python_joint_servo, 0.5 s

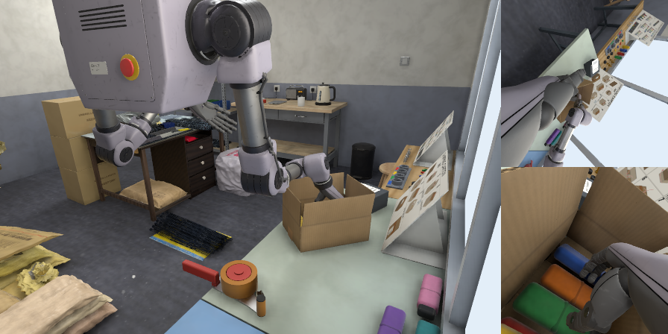R joints 9 0 71 -17 -63 56, 482 -307 79, -11 22 -97, 64 -73 -24, 59, tips 15 10 124, 24 84 126, 5 84 126, -14 84 122, -36 84 110. L joints 9 14 122 80 -85 109, 461 82 469, -5 -96 27, -42 26 87, 29, tips 55 -104 74, 30 -143 97, 5 -153 102, -20 -147 95, -44 -122 85. Torso joints 590. Base. Camera -518 -530 646, 83 44 -35, 46 -89 -3
right.servo_j([0.153, 0.001, 1.245, -0.295, -1.101, 0.971])
right.gripper.move(0.059)
right.move_thumb(0.015, 0.010, 0.124)
right.move_index(0.024, 0.084, 0.126)
right.move_middle(0.005, 0.084, 0.126)
right.move_ring(-0.014, 0.084, 0.122)
right.move_little(-0.036, 0.084, 0.110)
left.servo_j([0.155, 0.246, 2.138, 1.396, -1.489, 1.895])
left.gripper.move(0.029)
left.move_thumb(0.055, -0.104, 0.074)
left.move_index(0.030, -0.143, 0.097)
left.move_middle(0.005, -0.153, 0.102)
left.move_ring(-0.020, -0.147, 0.095)
left.move_little(-0.044, -0.122, 0.085)
torso.move(0.590)
base.move(0.000, 0.000, 0.000)

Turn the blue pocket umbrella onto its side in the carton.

right.servo_j([0.211, 0.038, 1.144, -0.289, -1.039, 0.990])
right.move_index(0.024, 0.083, 0.126)
right.move_middle(0.005, 0.085, 0.126)
right.move_little(-0.035, 0.083, 0.110)
left.servo_j([0.155, 0.247, 2.139, 1.396, -1.489, 1.896])
left.move_thumb(0.056, -0.105, 0.074)
left.move_index(0.030, -0.144, 0.097)
